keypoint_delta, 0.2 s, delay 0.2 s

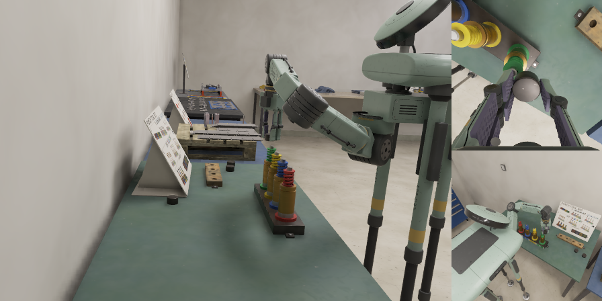R 172 262 1460, -1 100 1, -63 -1 77, 36. Base. Camera 485, 1 22 98, 100 -5 0

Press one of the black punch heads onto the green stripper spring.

R504505476496500506508501492 B500500500
